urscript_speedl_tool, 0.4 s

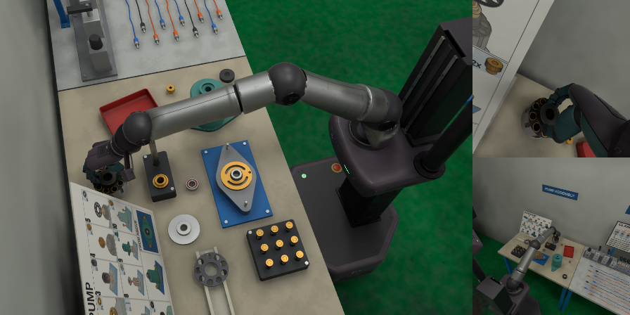R -296 1102 547, 0 100 0, -100 0 -7, 39, tips 15 19 124, 24 74 125, 5 73 125, -10 41 57, -22 41 52. Base. Camera 2022, 4 87 49, 100 -4 0

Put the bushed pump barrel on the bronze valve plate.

speedl(in_tool([0.001, -0.001, -0.013, 0.00, 0.00, 0.00]), a=5)
rq_move(191)
set_thumb([0.000, 0.000, 0.000])
set_index([0.000, 0.000, 0.000])
set_middle([0.000, 0.000, 0.000])
set_ring([0.000, 0.000, 0.000])
set_little([-0.002, 0.004, -0.004])
set_base([0.000, 0.000, 0.000])
